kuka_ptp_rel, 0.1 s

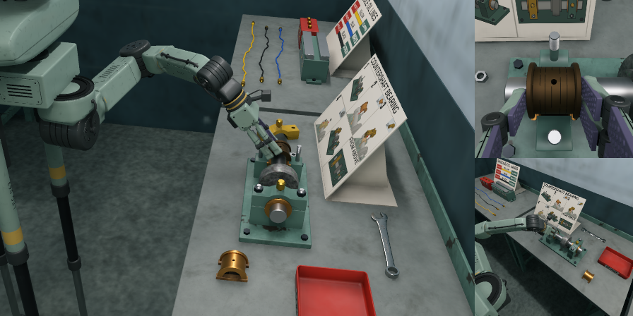R joints -82 95 71 129 -75 -75 130, 725 106 974, 65 0 -76, 0 -100 0, 52. Torso joints 618. Base. Camera 683 -1016 1651, -3 84 -55, 99 8 6

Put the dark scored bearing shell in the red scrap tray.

PTP_REL {A1 0.80, A2 1.22, A3 -2.22, A4 -1.47, A5 -2.56, A6 -1.16, A7 1.00}
GRIP(41.9)
